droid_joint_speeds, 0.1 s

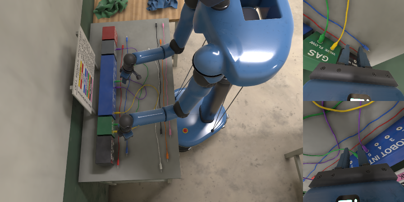R joints -23 8 101 -2 -93 52, 507 -42 937, 27 8 -96, 46 87 19, 27. L joints 14 8 101 -3 -98 16, 509 339 935, 18 11 -98, -51 86 0, 27. Torso joints 771. Base. Camera 276 700 2343, 4 -38 -92, -100 4 -6

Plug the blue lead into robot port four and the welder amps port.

[0.37, -0.12, 0.14, -0.19, -0.14, 0.28, 0.72, 0.02, 0.04, -0.05, -0.12, -0.04, 0.58, 0.72, 0.000, 0.000, 0.000, 0.00]
